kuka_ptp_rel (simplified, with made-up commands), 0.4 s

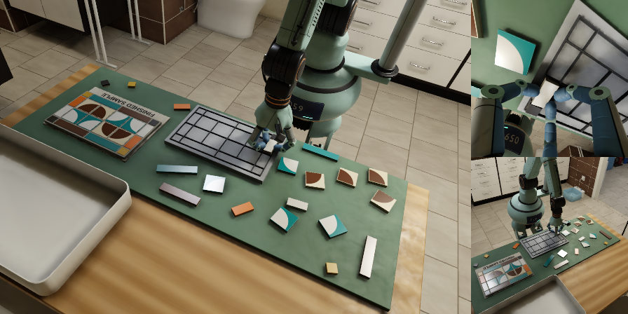R joints 2 19 123 1 29 87, 378 -15 880, -1 1 -100, -1 -100 -1, 21, tips 0 -25 133, 12 9 130, -12 9 130. Torso joints 260. Base. Camera 1032 128 1516, -65 -23 -72, -42 90 9

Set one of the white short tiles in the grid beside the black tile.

PTP_REL {A1 0.02, A2 -0.03, A3 0.11, A4 0.00, A5 -0.08, A6 -0.02}
GRIP(18.5)
SET_thumb({thumb_x 0.0, thumb_y -5.7, thumb_z 2.1})
SET_index({index_x 1.3, index_y 2.6, index_z 1.5})
SET_middle({middle_x -1.6, middle_y 2.7, middle_z 1.6})
